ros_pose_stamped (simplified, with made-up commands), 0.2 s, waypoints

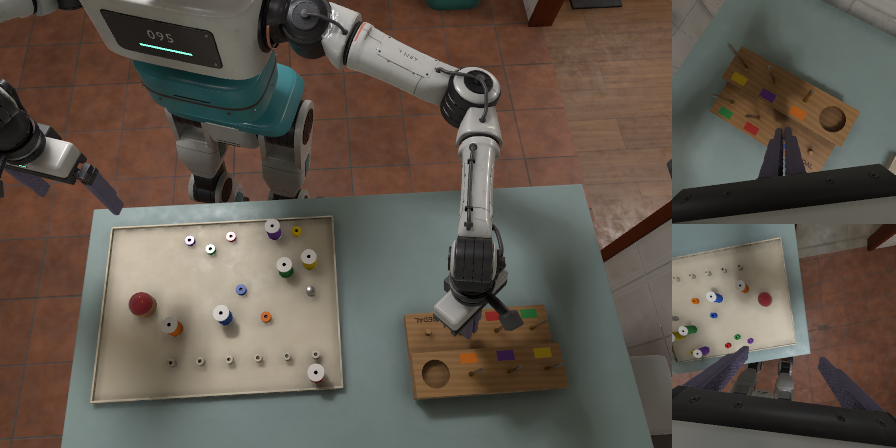R 435 -68 243, 0 0 -100, 0 -100 0, 128. L 453 645 84, 14 22 -96, 84 -54 0, 5. Base. Camera 691 455 1030, -37 -10 -92, -25 97 0
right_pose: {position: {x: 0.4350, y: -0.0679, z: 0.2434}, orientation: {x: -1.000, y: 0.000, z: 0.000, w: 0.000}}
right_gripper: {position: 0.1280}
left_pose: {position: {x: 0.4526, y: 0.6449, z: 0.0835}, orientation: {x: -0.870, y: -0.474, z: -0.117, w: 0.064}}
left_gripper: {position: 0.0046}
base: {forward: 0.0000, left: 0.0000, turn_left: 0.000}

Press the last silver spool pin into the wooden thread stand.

right_pose: {position: {x: 0.4353, y: -0.0678, z: 0.2433}, orientation: {x: -1.000, y: 0.000, z: 0.000, w: 0.000}}
left_pose: {position: {x: 0.4526, y: 0.6449, z: 0.0775}, orientation: {x: -0.870, y: -0.474, z: -0.117, w: 0.063}}
left_gripper: {position: 0.0000}
